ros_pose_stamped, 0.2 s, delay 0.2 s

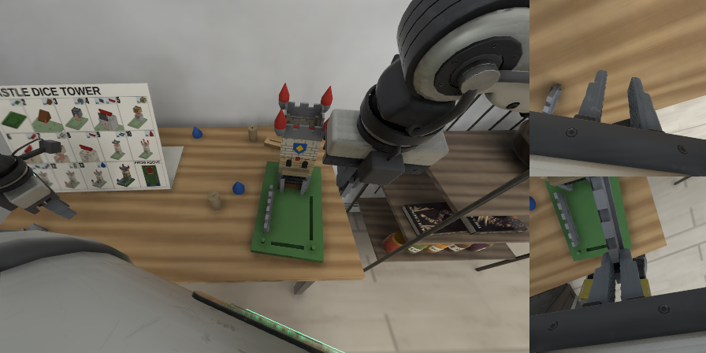R 330 -33 273, 19 3 -98, 20 -98 0, 8. L 158 550 99, 0 -1 -100, -25 -97 1, 26. Base. Head 20 53. Camera 110 26 524, 57 21 -79, 34 -94 0
right_pose: {position: {x: 0.3303, y: -0.0333, z: 0.2730}, orientation: {x: -0.990, y: -0.100, z: -0.096, w: 0.007}}
right_gripper: {position: 0.0077}
left_pose: {position: {x: 0.1578, y: 0.5503, z: 0.0994}, orientation: {x: 0.992, y: -0.124, z: 0.001, w: 0.005}}
left_gripper: {position: 0.0257}
base: {forward: 0.0000, left: 0.0000, turn_left: 0.000}
head: {pan: 0.350, tilt: 0.919}

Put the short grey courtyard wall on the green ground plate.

right_pose: {position: {x: 0.3300, y: -0.0333, z: 0.1736}, orientation: {x: -0.990, y: -0.100, z: -0.097, w: 0.009}}
right_gripper: {position: 0.0000}
left_pose: {position: {x: 0.1043, y: 0.6353, z: 0.0837}, orientation: {x: 0.975, y: -0.222, z: -0.001, w: 0.001}}
head: {pan: 0.347, tilt: 0.919}
